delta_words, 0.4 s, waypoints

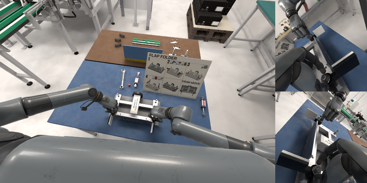R 107 692 206, -4 100 4, -89 -5 46, 10, tips 16 28 124, 25 65 124, 6 43 73, -13 40 65. L -166 692 257, 5 100 -1, -98 5 18, 10, tips 16 -28 123, 25 -65 125, 6 -44 74, -13 -40 66. Base. Head 4 60. Camera 777, 0 87 50, 100 0 0

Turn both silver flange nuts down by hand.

R away 2 ccw 36t501500500i500500500m500500500r500500501 L left 3 near 1 tipaway 1 ccw 35 close 1t500500500i500500500m500500500r500500500 B500500500
